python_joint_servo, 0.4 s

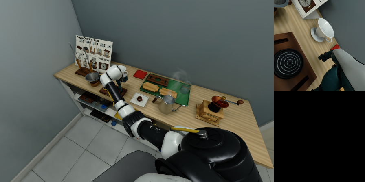R joints 42 -2 69 -28 -82 30, 621 -295 77, -10 -11 -99, 82 -58 -2, 96, tips 14 -9 123, 23 101 126, 6 103 125, -10 41 65, -22 40 58. Torso joints 329. Base. Head -35 44. Camera 83 -49 630, 55 -41 -73, -57 -82 3
arm.servo_j([0.741, -0.027, 1.200, -0.483, -1.439, 0.529])
arm.gripper.move(0.096)
arm.move_thumb(0.014, -0.009, 0.123)
arm.move_index(0.023, 0.101, 0.126)
arm.move_middle(0.006, 0.103, 0.125)
arm.move_ring(-0.010, 0.041, 0.065)
arm.move_little(-0.022, 0.040, 0.058)
torso.move(0.329)
base.move(0.000, 0.000, 0.000)
head.move(-0.606, 0.770)

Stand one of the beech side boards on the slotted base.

arm.servo_j([0.688, 0.097, 1.240, -0.551, -1.579, 0.494])
arm.move_thumb(0.015, -0.009, 0.123)
arm.move_index(0.023, 0.103, 0.125)
arm.move_ring(-0.010, 0.040, 0.066)
arm.move_little(-0.021, 0.039, 0.060)
head.move(-0.604, 0.771)
